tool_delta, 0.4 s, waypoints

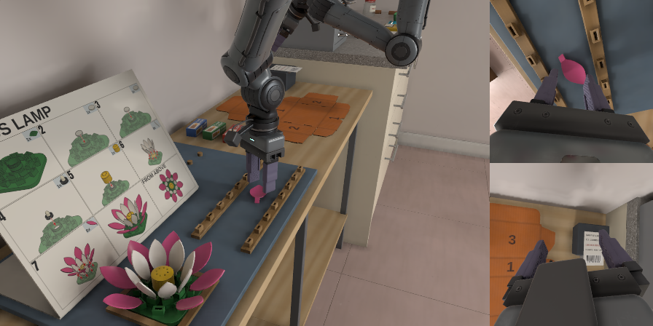R 112 304 1568, -48 79 39, 20 -33 92, 94. L 35 465 812, 0 100 0, -58 0 82, 46. Base. Camera 512, 0 46 89, 100 0 0

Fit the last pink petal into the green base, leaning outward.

R500500500 L502504502500500426500 B500500500
